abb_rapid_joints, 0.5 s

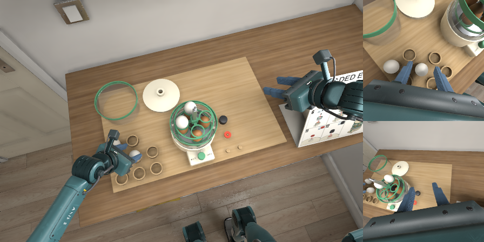R joints 114 62 -98 119 -102 60 42, 517 -198 1158, 67 26 -70, 37 -93 0, 44. L joints 96 67 -108 103 -81 49 -19, 503 271 960, 32 -39 -87, -77 -64 0, 55. Torso joints 422. Base. Camera 293 134 1682, 35 -8 -93, -28 -96 -2
T_ROB_R: MoveAbsJ [114.4,61.7,-97.8,118.6,-102.2,59.8,42.0], vmax, fine, tool0;
T_ROB_R: g_MoveTo 44.2;
T_ROB_L: MoveAbsJ [96.0,66.9,-107.8,103.2,-80.8,48.9,-19.1], vmax, fine, tool0;
T_ROB_L: g_MoveTo 54.7;
Set_torso [422.3];
Set_base [0.0,0.0,0.0];

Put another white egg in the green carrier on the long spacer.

T_ROB_R: MoveAbsJ [114.4,61.6,-97.8,118.6,-102.2,59.9,42.0], vmax, fine, tool0;
T_ROB_L: MoveAbsJ [94.1,66.9,-108.3,102.8,-81.7,46.8,-19.3], vmax, fine, tool0;
